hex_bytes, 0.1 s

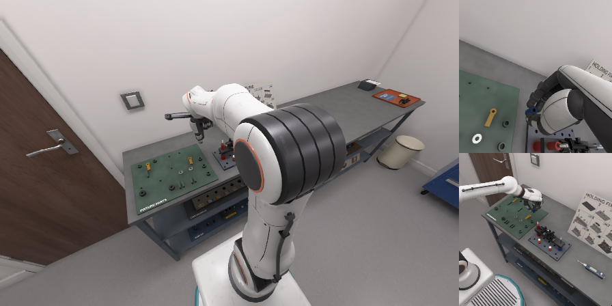R -152 499 619, 0 100 0, -18 0 98, 10, tips 21 49 176, 34 80 178, 9 81 177, -14 61 80, -31 59 72. Base. Head -28 45. Camera 657, 0 70 71, 100 0 0

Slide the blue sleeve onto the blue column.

6D482A7D07FB80D877FFF800800800800800800800800800800800800800800800800800800800800
